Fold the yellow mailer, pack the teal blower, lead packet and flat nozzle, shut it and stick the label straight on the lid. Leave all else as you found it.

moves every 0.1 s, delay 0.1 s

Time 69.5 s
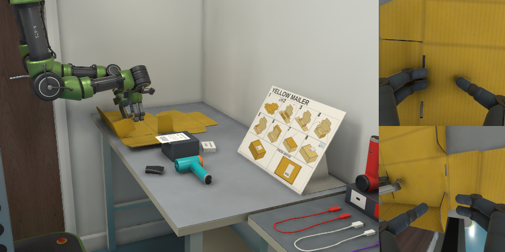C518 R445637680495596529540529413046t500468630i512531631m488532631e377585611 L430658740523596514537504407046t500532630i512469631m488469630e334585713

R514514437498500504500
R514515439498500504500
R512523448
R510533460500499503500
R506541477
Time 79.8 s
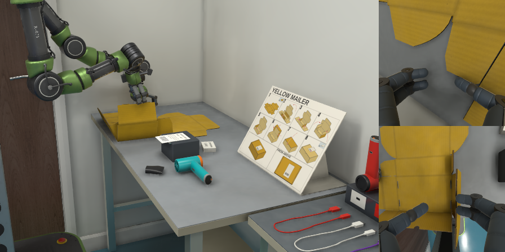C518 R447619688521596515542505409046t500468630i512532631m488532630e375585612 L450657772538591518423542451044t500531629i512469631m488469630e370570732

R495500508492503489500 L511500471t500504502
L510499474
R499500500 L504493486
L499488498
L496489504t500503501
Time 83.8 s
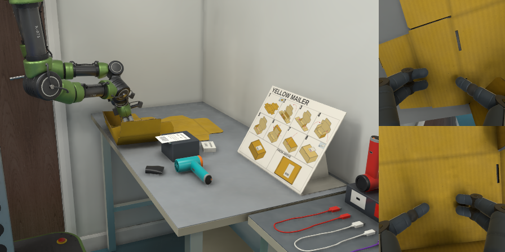C518 R438658695526596504530496405044t500470629i512532631m488531631e374585612 L419656735510599514511513401046t500532630i512469631m488469630e334585712

R499510498 L479499468503470503500
Rt500487505m500500501 L480499472503479502500
Rt500486505 L481500475503485502500
L483500477503489501500
L488500484502493501500t500500499
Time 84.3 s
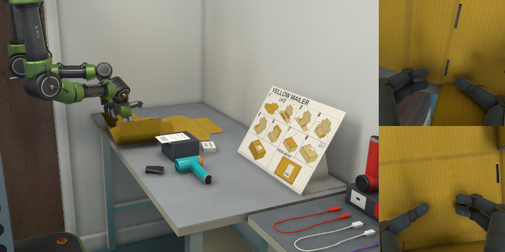C518 R438658695526596504530496405045t500469629i512532631m488530631e374585612 L411656723500598521542519411046t500532630i512469631m488469630e320585708

Rt500486505
Rm500501500
Rt500485504
Rm500502500
hold
Rt500484505
L500501501t500501501
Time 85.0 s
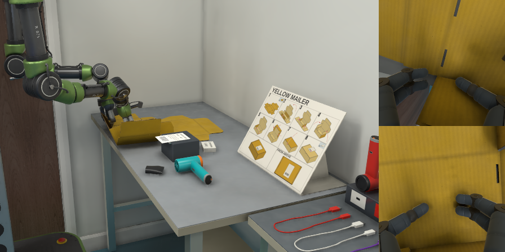C518 R438658695526596504530496405046t500469629i512532631m488531630e374585612 L409656721499598521545519413046t500532629i512469631m488469630e318585707

hold
Rt500484505m500502501
hold
L500501501
Rt500483505
hold
L500490501499504498500
L499473501498512493500
Rt500483505 L493458500497521489500
Rt500482505 L483453497497529487500
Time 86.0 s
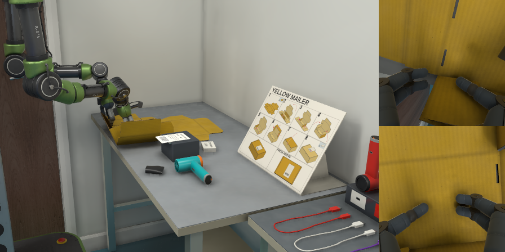C518 R438658695526596504530496405046t500468629i512532631m488531630e374585612 L409651721505598520539516409047t500533630i512469631m488469630e315585706

L472463495498534488500
L466481495501537490500
L471501499502533493500t500499500
L486517505503524496500
Rm500502501 L506519512502514498500
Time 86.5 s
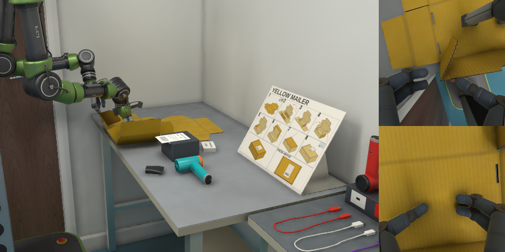C518 R438658695527596504530496405046t500468629i512532631m488531631e374585612 L399640719528595511494513401046t500533630i512469631m488469630e304583701

L522512516501507500500
L526494520499500501500
L518476524497494502500
L513472532496488503500
L515483544495486504500
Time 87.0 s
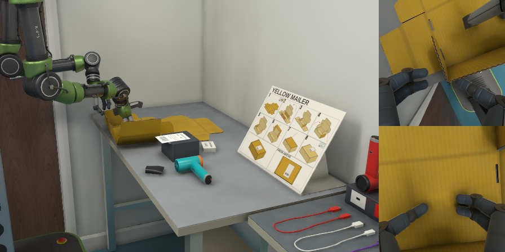C518 R438658695526596504530496405047t500468629i512532631m488531631e374585612 L405640726528596509489512401046t500532630i512469631m488469630e314585704

L523498553495485504500
L530507557494485505500
L537511550493486506500
L545513538492487507500
Rt500482506 L553516524492488508500
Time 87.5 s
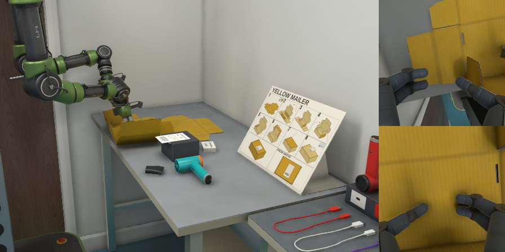C518 R438658695526596504530496405047t500468629i512532631m488532631e374585612 L416639747520598505510503401046t500532630i512469631m488469630e335584716

L557517513491489509500
L559518507491489509500
L559518505491489508500
L551522504492491507500
Rm500501500 L537529503494494505500
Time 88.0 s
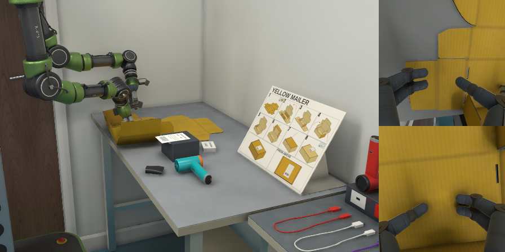C518 R438658695526596505530496405047t500468630i512532631m488532631e374585612 L441647752507600494527493404046t500532630i512469631m488469630e362574731

L521528501496496503500
L508520500
Rt500482505
L499502500500500499500
hold
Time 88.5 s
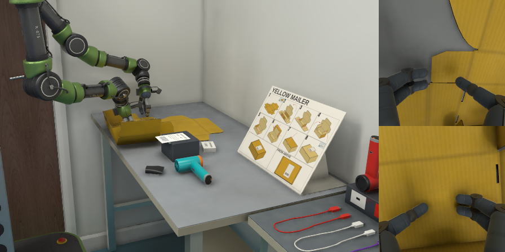C518 R438658695526596505530497405047t500468630i512532631m488532631e374585612 L448655752503599490532490406046t500532630i512469631m488469630e372568736

Rm500499500
hold
L500503500
L500507500
L500510500
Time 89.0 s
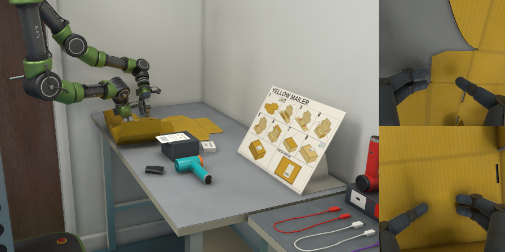C518 R438658695526596505530497405047t500468630i512532631m488532631e374585612 L448656752504599490531490406046t500532630i512469631m488469630e372568736

L500512500
L500510498
L501507495
L502503493
L502501494
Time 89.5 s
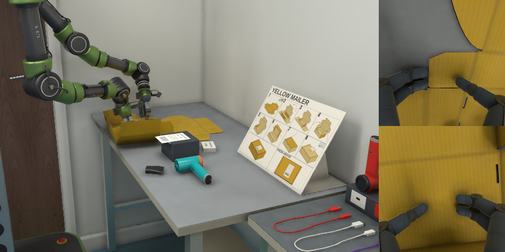C518 R438658695526596505530496405047t500468630i512532631m488532631e374585612 L449659751504599490531490406046t500532630i512468631m488469630e374566736

Rt500482504 L501499497499500500500m500500501
L500495499496500499500
L500490500494500498500i500502500
Rm500499500 L500486500491500497500i500503500
L500482498490500497500i500503499m500503499
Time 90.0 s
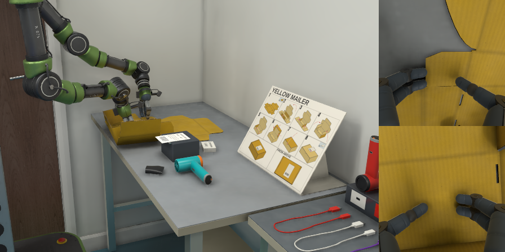C518 R438658695526596505530496405047t500467629i512532631m488532631e374585612 L449656750505599485531484406048t500532630i512467631m488467631e373567737

L501480496490500497500i500504499
Rt500483505 L502478493491500497500m500504499
L503476489491501497500
L504475484490501497500i500505499m500505499
L506475480489501496500
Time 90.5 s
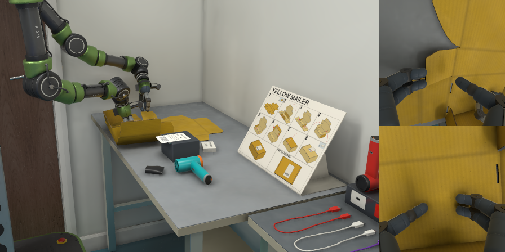C518 R438658695526596505530496405047t500467629i512532631m488531631e374585612 L450646747510596472530470409048t500532630i512467631m488467631e370568737

L504479485491500497500i500506499m500506499
L500485497497500499500i500505499m500505499
L496497510501500501500
L494511520504500502500i500499500m500499500
Rt500484505 L493524522504500501500i500497501m500497501
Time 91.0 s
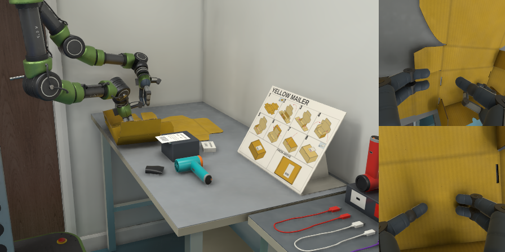C518 R438658695526596505530497405047t500467629i512532631m488531631e374585612 L450642746511594468529466411043t500532630i512472630m488472630e369569737

L493532520504500499500
L494534514504500497500
L497535507504500495500
Rm500501500 L503525497
L511507485501500500500
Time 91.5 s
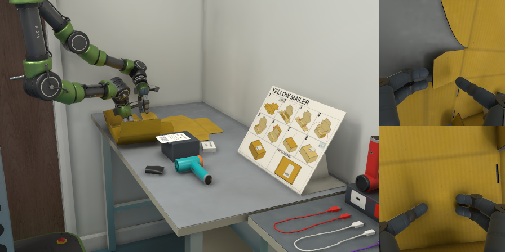C518 R438658695526596505530497405047t500467629i512532631m488531631e374585612 L448655751514595473528470409046t500532630i512469631m488469631e373564741

Rt500485506 L517488476502500504500
L519473472504500507500
L516470470506500507500
Rt500484505 L514472466507500505500
L514481461507500503500
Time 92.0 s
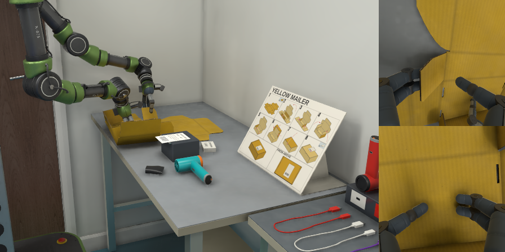C518 R438658695526596505530497405047t500468630i512532631m488531631e374585612 L455647740507597479530478407046t500532630i512468631m488468631e373568733

L515491457506500502500
L514503457505500501500
L514513459504500501500
L511521465
L509524473
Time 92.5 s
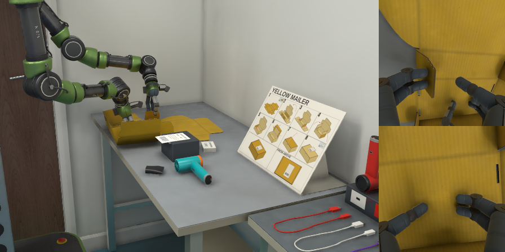C518 R438658695526596505530497405047t500467630i512532631m488531631e374585612 L461648723505599487531486406047t500532630i512468631m488468631e374569723

Rt500485505 L506524481
L504522488
L502517493500500500500
hold
hold
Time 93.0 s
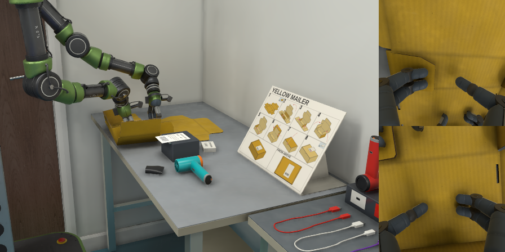C518 R438658695526596505530497405047t500467630i512532631m488531631e374585612 L463656717504599487531486406046t500532630i512469630m488469630e380566722

hold
hold
L498495505t500495500i500505501m500505501
Rt500485504 L497489510500500500500
L495482518501500500500t500495500i500505500m500505500
L494479523503500501500t500495500i500505500m500505500
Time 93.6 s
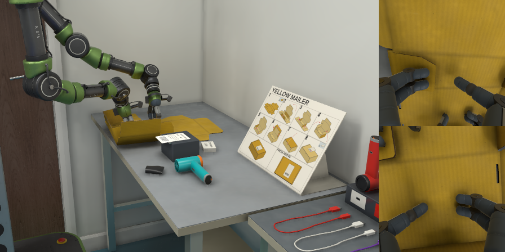C518 R438658695526596505530497405047t500467630i512532631m488531631e374585612 L463654718504599487531486406038t500528630i512473631m488473631e377568723

L492480527505500502500t500495500i500505500m500505500
L492483529506500502500t500495500i500505500m500505500
Rt500486504 L491489530506500502500t500495500i500505500m500505500
Rt500486505 L492494530505500502500t500495500i500505500m500505500
L492498527504500502500t500495500i500505500m500505500
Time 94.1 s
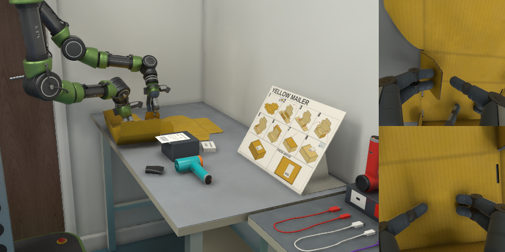C518 R438658695526596505530497405047t500467629i512532631m488531630e374585612 L459647730502600494531494405024t500521630i512480631m488480631e373570725

L493501523504500502500t500495500i500505500m500505500
Rt500487505 L495502517t500495500i500505500m500505500
L497502513503500501500t500495500i500505500m500505500
L498502508t500495500i500505500m500505500
L498501506t500495500i500505500m500505500
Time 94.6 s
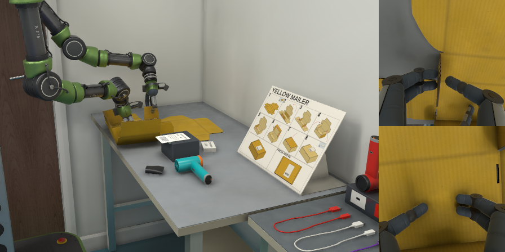C518 R438658695526596505530497405047t500467629i512532631m488531631e374585612 L457647738500600499531499405009t500513630i512487631m488487631e373569727

Lt500495500i500505500m500505500
Lt500495500i500505500m500505500
Lt500498500i500505500m500505500
L499500500t500498498i500501499m500501499
L494498498501500498500t500495496i500503497m500503497
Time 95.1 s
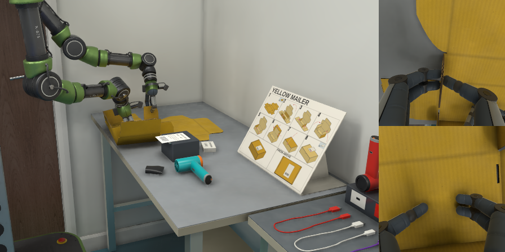C518 R438658695526596505530497405047t500468629i512532631m488531631e374585612 L457647740500600500531500405000t500509631i512492632m488492632e373569727

L488494495501500496500t500492494i500505496m500505496
L483492493502500495500t500492494
L480492493501500495500t500492495i500506497m500506496
L478494493502500494500
L477496493502500494500i500505498
